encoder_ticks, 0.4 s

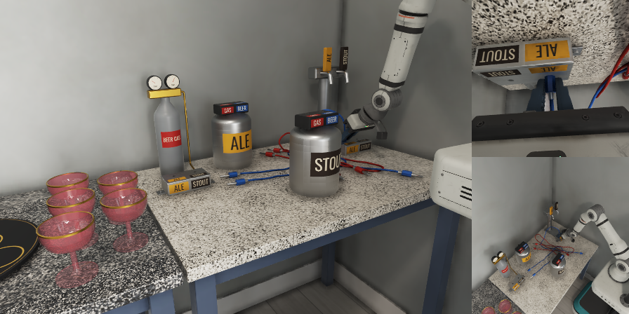R joints 9 53 110 -21 -30 9, 701 -61 59, 71 7 -70, -9 100 1, 15. Torso joints 549. Camera -240 733 375, 89 -34 -31, -37 -93 -4
2150,2653,3298,1807,1712,2150,15,549

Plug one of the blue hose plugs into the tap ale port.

2151,2651,3295,1795,1721,2164,32,550
